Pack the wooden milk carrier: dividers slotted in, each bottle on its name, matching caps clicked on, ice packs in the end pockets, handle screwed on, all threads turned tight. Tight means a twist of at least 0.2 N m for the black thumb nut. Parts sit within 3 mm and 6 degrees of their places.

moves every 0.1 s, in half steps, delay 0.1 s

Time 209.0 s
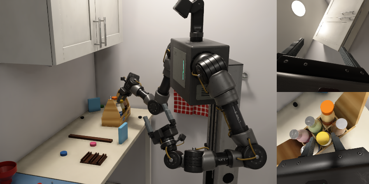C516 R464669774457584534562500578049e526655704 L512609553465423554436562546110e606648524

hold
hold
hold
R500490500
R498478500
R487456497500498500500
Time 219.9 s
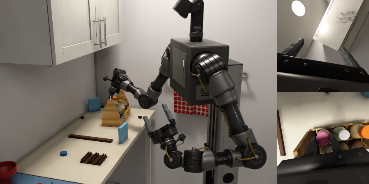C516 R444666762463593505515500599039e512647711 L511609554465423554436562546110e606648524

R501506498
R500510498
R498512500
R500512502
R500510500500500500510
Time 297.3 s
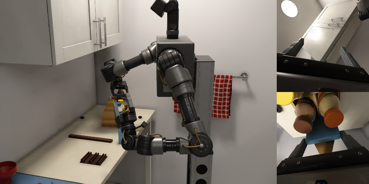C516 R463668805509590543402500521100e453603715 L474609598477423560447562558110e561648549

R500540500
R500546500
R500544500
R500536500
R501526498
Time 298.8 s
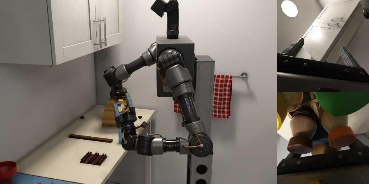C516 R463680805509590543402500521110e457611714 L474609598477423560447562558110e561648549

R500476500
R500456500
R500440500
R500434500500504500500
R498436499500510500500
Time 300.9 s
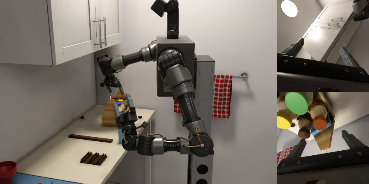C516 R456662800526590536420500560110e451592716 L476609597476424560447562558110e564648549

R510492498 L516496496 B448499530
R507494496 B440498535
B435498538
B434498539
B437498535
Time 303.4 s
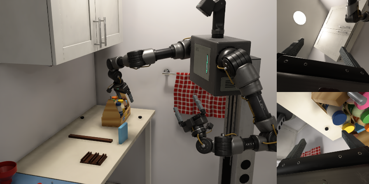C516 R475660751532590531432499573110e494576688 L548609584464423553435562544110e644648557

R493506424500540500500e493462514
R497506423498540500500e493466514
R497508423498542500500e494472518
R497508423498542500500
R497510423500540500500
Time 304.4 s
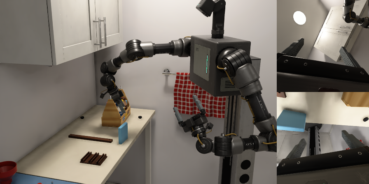C516 R472664711544590503496499600110e492565693 L548609584464423553435562544110e644648558

R501518416500540500500e505516485
R503518413500536500500e508510480
R500516420498532500500e504510483
R501514434498526500500e508516480
R502514454500518500500
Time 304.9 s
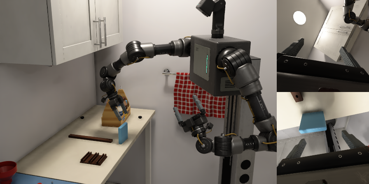C516 R473669690542590488528499596110e493567690 L548609584464423553435562544110e644648558

R502512473500510500500
R501506487
R501502496498502500500
hold
hold
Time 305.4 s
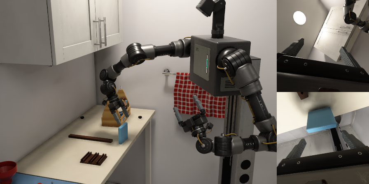C516 R473671684541590484537499593110e493569688 L548609584464423553435562544110e644648558

R497514503
R495528503500502502500
R497536503
R498536500e499540506
R500534500
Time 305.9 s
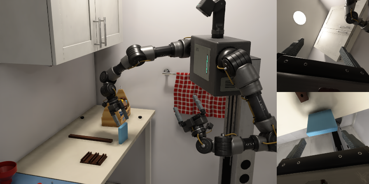C516 R472675684540590483538500592110e493573689 L548609584464423553435562544110e644648558

R500530500
R500520500500500500500
R500512500
R500506500
hold
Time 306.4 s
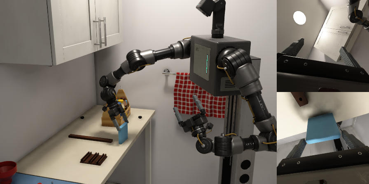C516 R472681684540590483538500593110e493580692 L548609584464423553435562544110e644648557

hold
R500500500500500500460
R500500500500500500460
R500500502500500500460
R500500502500500500460
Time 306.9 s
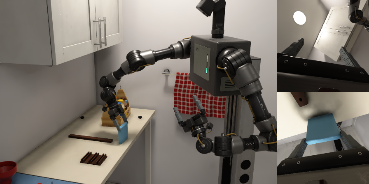C516 R472682684540590483538500593100e493580692 L548609584464423553435562544110e644648557

R500500500500500500490
R500500500500500500490
R500500500500500500490
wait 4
R500490500
R502476501500502500500
R505452511500514500500
R511434522500526500500
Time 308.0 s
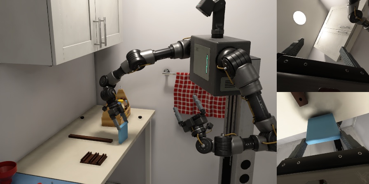C516 R472681684540590483538500592100e493578691 L548609584464423553435562544110e644648557

R518430541500536500500
R524440552500540500500
R526454560500542498500
R524462560500542498500
R522470561501542498500
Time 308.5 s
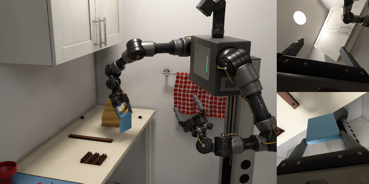C516 R476667692534590473561501579100e493562690 L548609584464423553435561544110e644648557

R522474561502542500500
R522476559500540500500
R522478559500540500500
R518480561500542498500
R519482565500542498500
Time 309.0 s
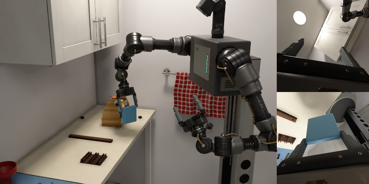C516 R481660707522590463585500553100e491555698 L548609584464423553435562544110e644648557

R515484564500540498500
R515486566500542500500
R512486569500542500500
R508488572500542500500
R497496575500540500500
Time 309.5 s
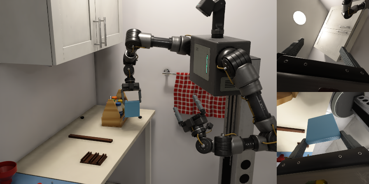C516 R486656725506590457599500515100e490551713 L548609584464423553435562544110e644648557

R487504575500540500500
R477518561500534500500
R473528543500528500500
R478528521500518500500
R488520509502512500500
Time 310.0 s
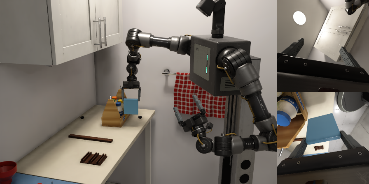C516 R482659741493590457599500484100e491553729 L548609584464424553435562544110e644648557

R496510501
hold
hold
hold
hold
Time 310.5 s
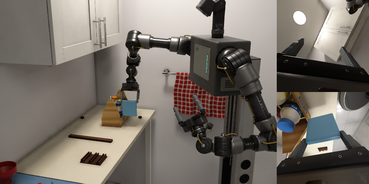C516 R481661742491590458598500479100e491555730 L548609584464423553435562544110e644648557

R492498502498500500500
R482498502
R464498506
R451498509
R441498512
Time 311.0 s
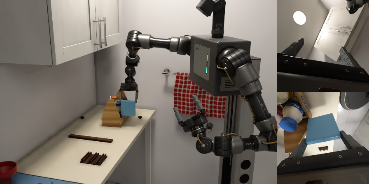C516 R477661743491590457598499479100e491555732 L548609584464423553435562544110e644648557

R438500514
R436500515
R438498514
R439498510
R444500507
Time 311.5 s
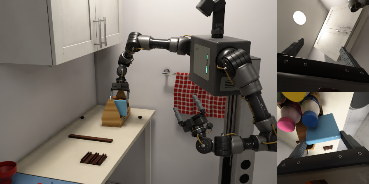C516 R463662746491590457598499479100e492558737 L548609584463423553435562544110e644648557

R456502504
R466502504
R475506506
R482512504
R491518504
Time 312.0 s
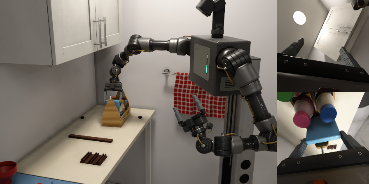C516 R451662747491590457598499479100e493563743 L548609584463423553435562544110e644648557

R496520501e500528502
R502518500e500522498
R501512498e501514496
R501504498
R502502500
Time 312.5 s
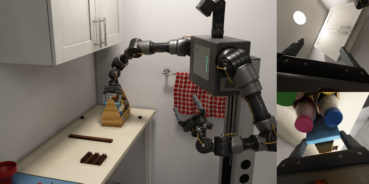C516 R450667748491590457598500478100e494569744 L548609584463423553435562544110e644648558

hold
hold
hold
R500510500
R500522500
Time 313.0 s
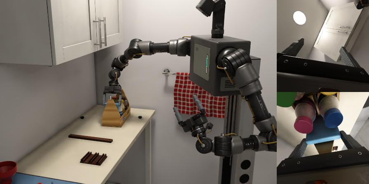C516 R450668748491590457598500479100e494570744 L548609584464423553435562544110e644648557

R500538502
R500546502e508554506
R500546502e511558502
R502536500e509550502
R500522500
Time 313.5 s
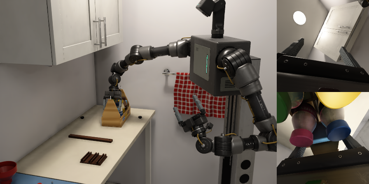C516 R450678748491590457598500479100e495580746 L548609584463424553435562544110e644648557

R502512500500500502510
hold
R502502500500500500500
hold
hold
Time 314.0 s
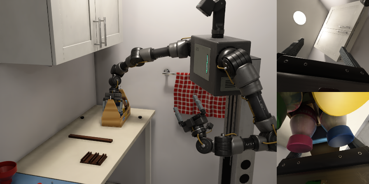C516 R450680748490590457598500479110e496584746 L548609584464423553435562544110e644648557

hold
hold
hold
hold
R500492500
R500480500
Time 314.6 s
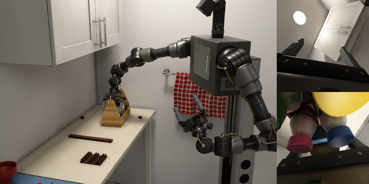C516 R450680748491590457598500479110e496584747 L548609584464423553435562544110e644648557

R500460500
R500442500
R500426500502498500500
R497424503504494499500
R489444515510484498500
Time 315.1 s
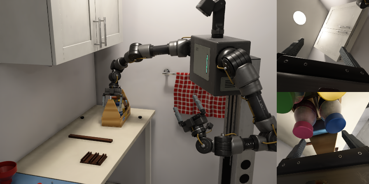C516 R450669748491590457598500479110e493574743 L548609584464423553435562544110e644648557

R482474527516474496464
R478492536522468497500
R478498536522466499500
R477498534523464501500e515524529
R479500534523466503500e509518522
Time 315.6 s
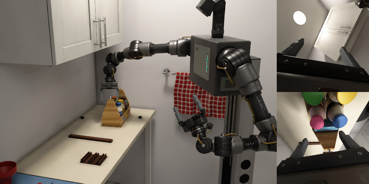C516 R446662754500595469600500500087e495573747 L548609584464423553435562544110e644648557

R481498531521466503500e507508511
R483500533522466505500e500506500
R485500534522466505500e495502489
R490504535522466507500e488494468
R498504535520466508500e482484447
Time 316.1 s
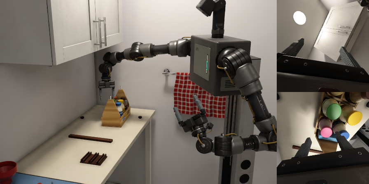C516 R442662762504599486596500527074e496576749 L548609584464423553435562544110e644648557

R506502534521466510500
R515502529519466512500
R522498526520466514500
R529500520519468512500
R530500514517470512500
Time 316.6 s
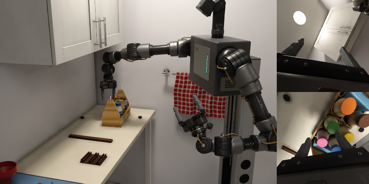C516 R443663770495600505582501557074e490573730 L548609584464423553435562544110e644648558

R529502510515472511500
R527502508512478509500
R519502504508484506500
R513502503505492503500
R507500503502496501500
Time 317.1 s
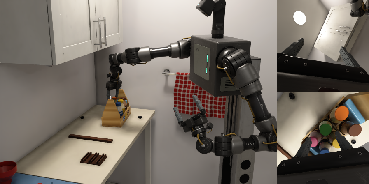C516 R450663773484598514568501573074e490577713 L548609584464423553435562544110e644648558

hold
hold
hold
B502500504
B509500516
B519501533
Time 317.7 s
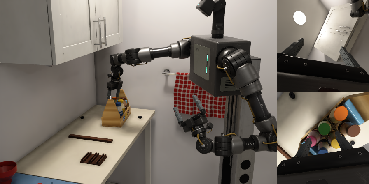C516 R450663773483597515567500574074e489577712 L548609584463423553434562544110e644648558

R492502494 B528501550
L492504492 B535502562
R492502492 B539502568
R497500495 B540502570
B537502565
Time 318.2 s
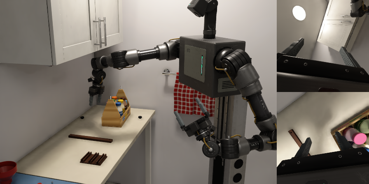C516 R421663743481597512554501584074e467577685 L548609571456424547429562533110e647648561

B531502558
B525501546
R505498505 B515501527
L501498504
R505498511
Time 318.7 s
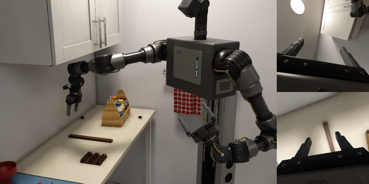C516 R392663697479597508537500593074e450577654 L550609555447423537423562518110e649648565

L504496509
hold
hold
hold
hold
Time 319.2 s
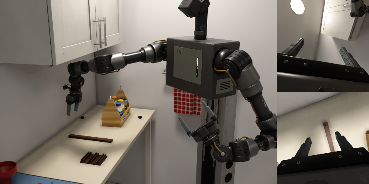C516 R392663697479597508536500593074e450577654 L551609556447423537423562518110e649648565

hold
hold
hold
R508512500
R518526500500498502500
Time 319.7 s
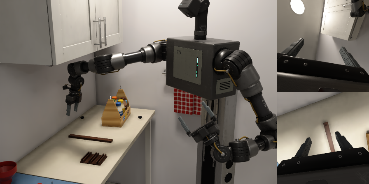C516 R392663697479597508536500593074e450577654 L551609555447423536423562518110e649648565

R534548504501494504500
R545560510503492505500
R540556511503492503500
R524538507
R511522504500498502500
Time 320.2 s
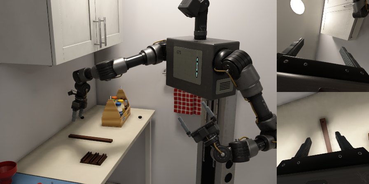C516 R399673698476597508531500595074e454586650 L551609555447423536423562518110e649648565

hold
hold
hold
R516508496
R529520491
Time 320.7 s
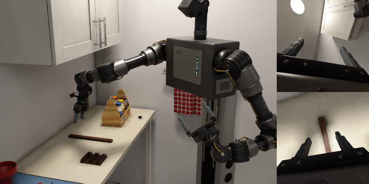C516 R401676699475597508531500595074e455588649 L551609555447423536423562518110e649648565

R544534486
R551540482
R555548481
R554554483
R542560488
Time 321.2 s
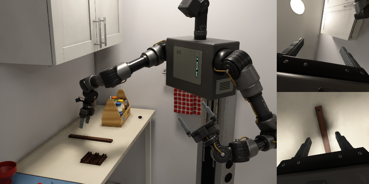C516 R410683696475597508531500595074e460594643 L551609555447423536423562518110e649648565

R535564490
R519560494
R509552496
R502542500
R500534502
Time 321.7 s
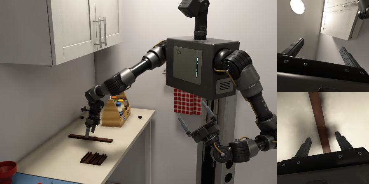C516 R418699693475597508531500595074e466603641 L551609555447423536423562518110e649648565

R500524500
R502516500
hold
R500502500
hold
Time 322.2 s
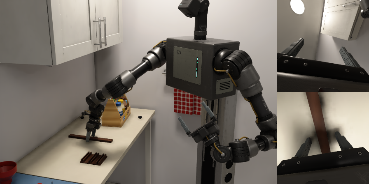C516 R418705693475597508531500595074e467607642 L551609555447423536423562518110e649648565

R500500502500500500460
R500500502500500500460
R500500500500500500460
R500500500500500500460
R500498500500500500460
R500498500500500500460
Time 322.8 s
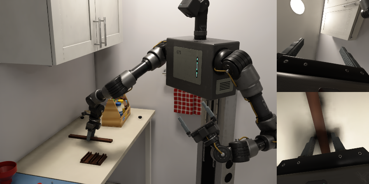C516 R418705693475597508531500595042e466607643 L551609555447423536423562518110e649648565

R500500500500500500472
R500500500
hold
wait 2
Re514522499
Re532546497
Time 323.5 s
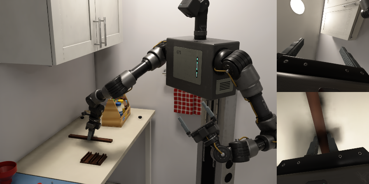C516 R418705693475597508531500595027e466607643 L551609555447423536423562518110e649648565

Re543562500
R500500500e543562507
Re542562513
Re541560517
Re540558522
